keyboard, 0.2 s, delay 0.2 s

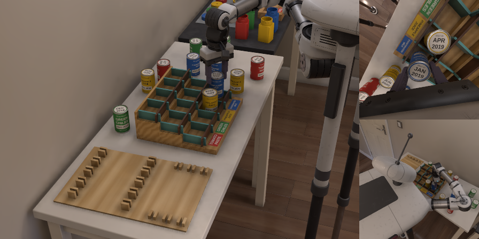R 100 932 1588, 0 100 0, -87 0 -49, 53. Base. Camera 1056, -2 57 82, 100 3 0

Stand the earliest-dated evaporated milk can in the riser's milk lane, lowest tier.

> f6 x10
